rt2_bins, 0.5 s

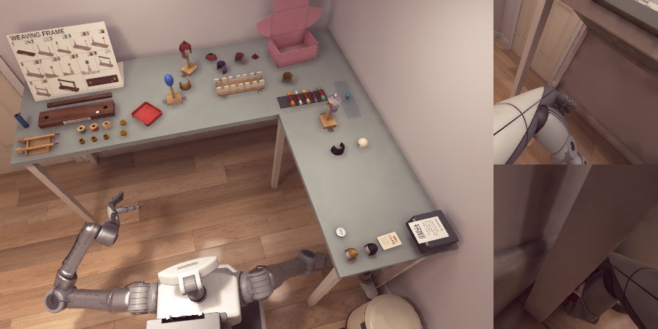R 69 -878 18, -5 -10 -99, -96 -27 7, 12, tips 15 31 134, 17 71 135, 7 47 79, -11 44 70. L 541 338 535, 66 -62 -43, -63 -76 14, 104, tips 9 10 133, 25 -112 135, 6 -113 135, -11 -113 131. Base. Camera -204 -171 1954, 53 -5 -85, -10 -99 -1

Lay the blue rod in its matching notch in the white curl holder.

0 127 128 126 128 128 128 230 128 129 129 128 126 128 128 128 129 128 129 129 128 128 128 128 128 128 0 128 128 128 128 128 128 128 128 128 128 128 128 128 128 128
